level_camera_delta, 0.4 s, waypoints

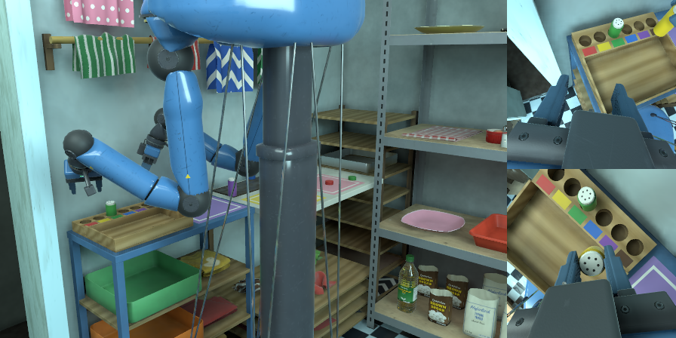R -394 430 1610, -41 91 -7, -17 0 99, 34. L -493 387 1352, -21 70 68, 96 0 30, 60. Base. Camera 1323, 0 24 97, 100 1 0

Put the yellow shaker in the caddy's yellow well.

R430500460500500500466 L500500500500500500500 B500500500
